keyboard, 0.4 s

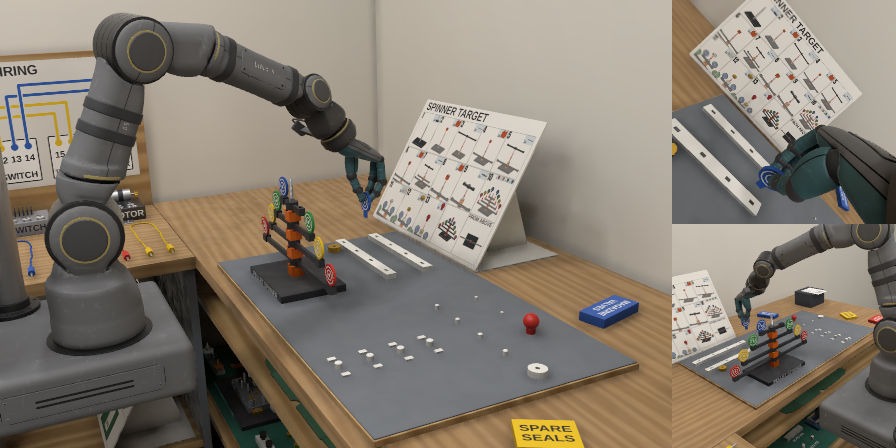R 41 334 1268, 1 100 0, 92 -1 40, 0, tips 13 33 104, 20 44 105, 5 45 105. Base. Camera 487, -1 29 96, 100 4 0

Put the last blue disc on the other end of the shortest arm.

> a63 r39 s48 e1 j1
